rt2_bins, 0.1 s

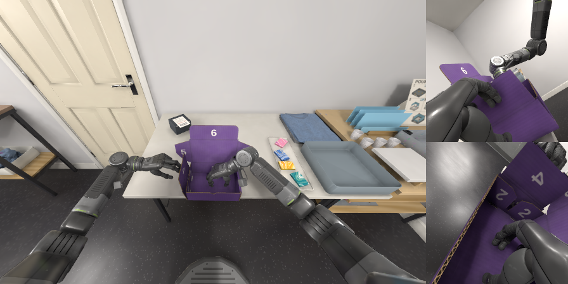R 450 -26 798, 0 0 -100, 10 99 0, 48, tips 15 15 125, 24 78 125, 7 78 125, -10 40 66, -22 39 59. L 448 168 885, 2 -71 -70, -2 70 -71, 53, tips 15 -13 124, 24 -80 125, 6 -80 125, -10 -40 66, -21 -39 60. Base. Head 0 41. Camera 87 2 1409, 73 0 -68, 0 -100 0

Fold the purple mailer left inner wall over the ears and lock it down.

0 128 128 128 128 128 128 130 128 128 128 128 128 128 128 128 128 128 128 128 128 128 128 128 118 125 128 127 127 114 128 128 128 128 128 128 128 128 128 128 128 128 128 128 128 128 128 128 128 128
